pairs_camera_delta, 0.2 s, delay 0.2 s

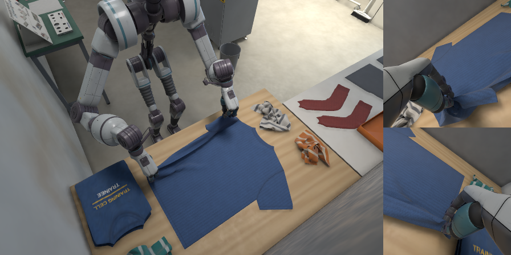R -200 218 1159, -8 44 89, 52 78 -34, 1, tips 22 50 154, 29 73 154, 6 69 155. L 188 -72 1266, -3 52 86, -52 -74 43, 0, tips 22 -47 154, 32 -63 155, 7 -61 154. Base. Camera 1971, 0 -56 -83

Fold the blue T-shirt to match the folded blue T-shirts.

R: position x=+9 y=+11 z=-8 rotation rx=+3.0 ry=-2.0 rz=+0.6 grip=-1 thumb thumb_x=+3 thumb_y=+30 thumb_z=-13 index index_x=+0 index_y=-15 index_z=-5 middle middle_x=+1 middle_y=-11 middle_z=-5 | L: position x=+30 y=+36 z=-25 rotation rx=+1.8 ry=-1.3 rz=+0.3 thumb thumb_x=+4 thumb_y=-31 thumb_z=-13 index index_x=-4 index_y=+22 index_z=-10 middle middle_x=+0 middle_y=+10 middle_z=-5 | base forward=+0 left=+0 turn_left=+0.0
